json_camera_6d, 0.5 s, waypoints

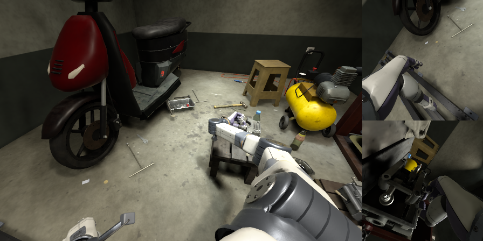R 381 22 874, 98 21 -4, 16 -59 79, 0, tips 18 36 106, 19 55 108, 7 45 65, -10 42 57, -22 41 52. L -238 352 436, 0 81 59, 69 43 -58, 96, tips 15 12 123, 21 -106 124, 4 -106 125, -13 -107 122, -28 -104 102. Base. Camera 888, 0 -81 -59
{"right": {"position": [0.381, 0.022, 0.874], "rotation": [-0.147, 0.776, 0.614, 0.158, -0.594, 0.789], "gripper": 0.000, "thumb": [0.018, 0.036, 0.106], "index": [0.019, 0.055, 0.108], "middle": [0.007, 0.045, 0.065], "ring": [-0.010, 0.042, 0.057], "little": [-0.022, 0.041, 0.052]}, "left": {"position": [-0.238, 0.352, 0.436], "rotation": [0.720, -0.411, 0.560, 0.694, 0.426, -0.580], "gripper": 0.096, "thumb": [0.015, 0.012, 0.123], "index": [0.021, -0.106, 0.124], "middle": [0.004, -0.106, 0.125], "ring": [-0.013, -0.107, 0.122], "little": [-0.028, -0.104, 0.102]}, "base": [0.000, 0.000, 0.000]}

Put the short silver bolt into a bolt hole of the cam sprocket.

{"right": {"position": [0.381, 0.024, 0.873], "rotation": [-0.139, 0.756, 0.639, 0.369, -0.560, 0.742], "gripper": 0.000, "thumb": [0.019, 0.039, 0.105], "index": [0.019, 0.052, 0.106], "middle": [0.007, 0.045, 0.065], "ring": [-0.010, 0.042, 0.058], "little": [-0.021, 0.040, 0.053]}, "left": {"position": [-0.238, 0.352, 0.436], "rotation": [0.720, -0.410, 0.560, 0.694, 0.425, -0.581], "gripper": 0.096, "thumb": [0.015, 0.012, 0.123], "index": [0.021, -0.106, 0.124], "middle": [0.004, -0.106, 0.125], "ring": [-0.013, -0.107, 0.122], "little": [-0.028, -0.104, 0.102]}, "base": [0.000, 0.000, 0.000]}
